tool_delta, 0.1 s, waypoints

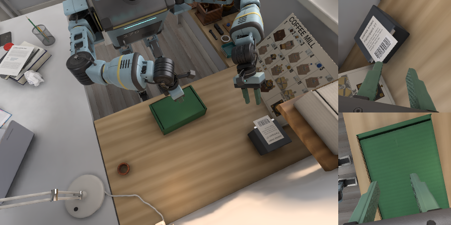R -1 676 380, 22 97 10, 43 0 -90, 47. L 320 684 346, 32 72 -61, -62 65 44, 38. Base. Camera 816, -5 91 40, 100 6 0

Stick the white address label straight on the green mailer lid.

R493541476500473500493 L470472509527515545500 B500500500
